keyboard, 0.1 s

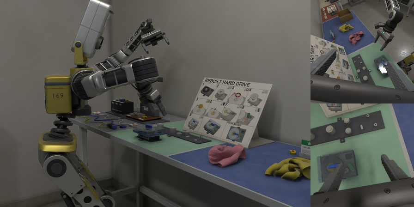R 15 300 1638, 44 83 33, 60 0 -80, 80. L 12 1 1922, 30 53 -79, -92 39 -8, 110. Base. Camera 1259, 0 16 99, 100 0 0

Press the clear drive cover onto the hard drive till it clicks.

esc
